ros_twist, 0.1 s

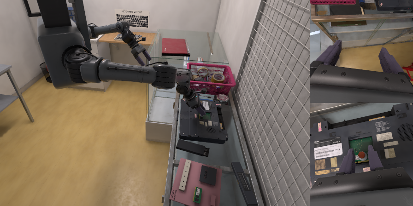R 658 -340 1017, 53 -36 -76, -56 -83 0, 33. L 507 160 1153, 43 -51 -74, -77 -64 0, 94. Base. Camera -7 -1024 1758, 36 71 -60, 90 -43 2

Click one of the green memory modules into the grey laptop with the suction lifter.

right_twist: {linear: {x: 0.000, y: -0.001, z: -0.051}, angular: {x: 0.00, y: 0.00, z: 0.00}}
right_gripper: {position: 0.033}
left_twist: {linear: {x: 0.000, y: 0.000, z: 0.000}, angular: {x: 0.00, y: 0.00, z: 0.00}}
left_gripper: {position: 0.094}
cmd_vel: {linear: {x: 0.000, y: 0.000}, angular: {z: 0.00}}
